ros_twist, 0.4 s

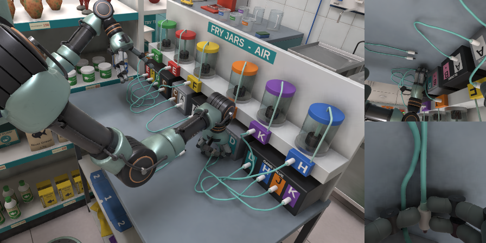R 605 -310 860, 18 7 -98, -29 96 2, 6, tips 0 -13 129, 12 9 131, -12 11 130. L 558 38 1069, 9 -66 -75, 99 14 0, 126, tips 0 75 146, 12 -74 146, -12 -74 147. Base. Camera -28 -668 1516, 63 51 -59, 67 -74 7

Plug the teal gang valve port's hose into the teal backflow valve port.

right_twist: {linear: {x: -0.006, y: -0.040, z: 0.043}, angular: {x: -0.01, y: 0.00, z: -0.60}}
right_gripper: {position: 0.000}
right_thumb: {thumb_x: 0.000, thumb_y: 0.000, thumb_z: 0.000}
right_index: {index_x: 0.000, index_y: 0.000, index_z: 0.000}
right_middle: {middle_x: 0.000, middle_y: 0.000, middle_z: 0.000}
left_twist: {linear: {x: 0.000, y: 0.000, z: 0.000}, angular: {x: 0.00, y: 0.00, z: 0.00}}
left_gripper: {position: 0.126}
left_thumb: {thumb_x: 0.000, thumb_y: 0.000, thumb_z: 0.000}
left_index: {index_x: 0.000, index_y: 0.000, index_z: 0.000}
left_middle: {middle_x: 0.000, middle_y: 0.000, middle_z: 0.000}
cmd_vel: {linear: {x: 0.000, y: 0.000}, angular: {z: 0.000}}
